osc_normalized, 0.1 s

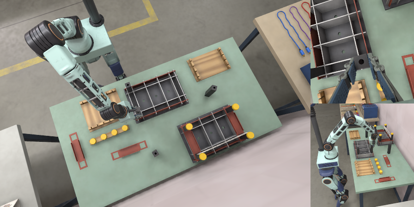R 521 156 973, 1 38 -92, 100 -2 0, 29. Base. Camera 723 160 2031, -20 10 -98, 38 92 2

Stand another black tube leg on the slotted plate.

[0.002, -0.002, -0.017, 0.000, 0.000, 0.000, 1.00, 0.000, 0.000, 0.000]
